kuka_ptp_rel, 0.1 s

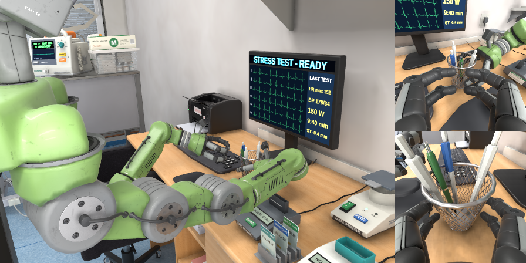R joints -16 65 -3 32 85 -88 39, 703 193 45, 8 88 -47, 100 -8 0, 87, tips 18 -52 147, 18 50 147, -18 49 147, -18 -50 147. L joints 25 -15 68 73 80 -89 73, 633 244 121, 82 -47 -32, -49 -87 2, 14, tips 18 15 130, 18 -15 131, -18 -14 130, -18 14 131. Torso joints 499. Camera 87 -686 544, 40 87 -30, 90 -43 -5

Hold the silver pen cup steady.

R: PTP_REL {A1 0.36, A2 -1.57, A3 1.19, A4 1.81, A5 0.30, A6 -1.34, A7 1.62}
R: GRIP(112.2)
R: SET_index({index_x 0.0, index_y 3.6, index_z 0.1})
R: SET_middle({middle_x 0.0, middle_y 3.3, middle_z 0.2})
R: SET_ring({ring_x 0.0, ring_y -3.6, ring_z 0.1})
L: PTP_REL {A1 1.33, A2 -0.34, A3 -0.37, A4 2.16, A5 1.59, A6 -2.22, A7 1.51}
